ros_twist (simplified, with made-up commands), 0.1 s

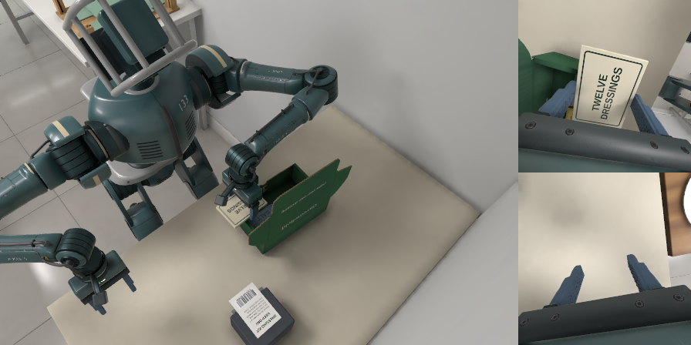R 349 -333 128, 24 -1 -97, -1 -100 1, 69. L 347 62 110, 0 0 -100, -100 2 0, 84. Base. Camera 759 -287 1046, -40 40 -82, 68 74 3

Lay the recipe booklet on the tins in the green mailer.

right_twist: {linear: {x: 0.000, y: 0.000, z: 0.000}, angular: {x: 0.00, y: 0.00, z: 0.00}}
right_gripper: {position: 0.069}
left_twist: {linear: {x: 0.079, y: 0.167, z: -0.011}, angular: {x: 0.03, y: 0.01, z: -0.11}}
left_gripper: {position: 0.081}
cmd_vel: {linear: {x: 0.000, y: 0.000}, angular: {z: 0.00}}
